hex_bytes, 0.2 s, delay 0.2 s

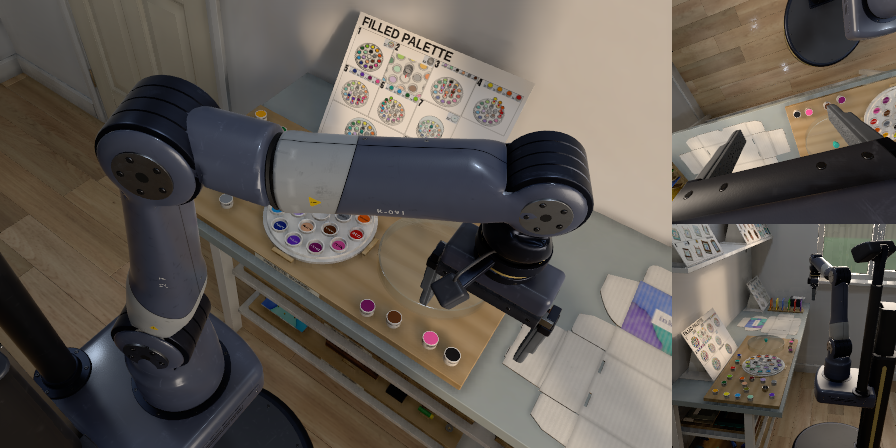R 190 527 309, 0 100 0, -81 0 58, 110. Base. Camera 867, 4 76 65, 100 -6 0

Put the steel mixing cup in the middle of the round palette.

7729EC8CE7FF8028027C4800800800
